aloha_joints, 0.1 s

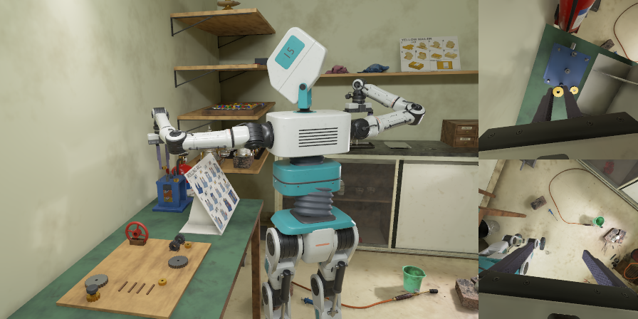R joints 168 83 -135 118 -66 115 -143, 300 -400 339, 0 0 -100, 0 -100 0, 128. L joints 57 82 -37 77 -98 109 -4, 380 606 229, -1 -1 -100, 8 -100 1, 25. Torso joints 388. Base. Camera -1288 603 659, 95 -22 -24, -23 -97 -2
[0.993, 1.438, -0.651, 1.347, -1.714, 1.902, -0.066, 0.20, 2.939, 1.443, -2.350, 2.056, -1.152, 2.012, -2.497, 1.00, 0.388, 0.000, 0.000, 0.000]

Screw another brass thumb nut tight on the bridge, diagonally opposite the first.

[1.166, 1.219, -0.718, 1.153, -1.906, 1.932, 0.050, 0.00, 2.939, 1.442, -2.350, 2.055, -1.150, 2.013, -2.497, 1.00, 0.387, 0.000, 0.000, 0.000]
